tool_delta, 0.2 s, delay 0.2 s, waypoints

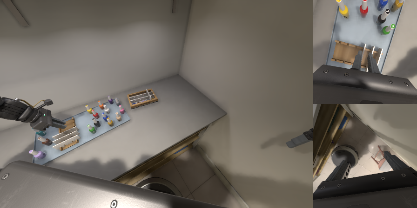R 565 391 140, 0 100 0, 98 0 -18, 110. L -527 514 307, 27 94 21, 61 0 -79, 18. Base. Head 10 48. Camera 620, 0 74 67, 100 0 0

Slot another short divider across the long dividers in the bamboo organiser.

R501500500 L478499493498500505500 B501500499
